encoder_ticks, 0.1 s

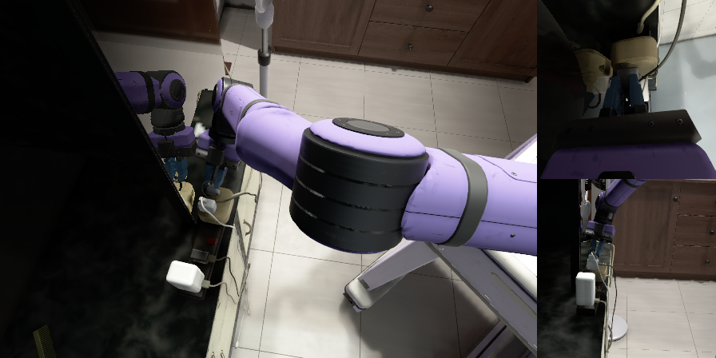R joints 38 82 -49 79 -83 -84 25, 618 -658 106, 56 31 -77, -58 81 -10, 13. Camera 725 -328 761, -28 -35 -89, -80 60 2
2482,2982,1489,2947,1107,1092,2328,13

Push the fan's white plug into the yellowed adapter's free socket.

2480,2980,1488,2951,1108,1095,2327,9
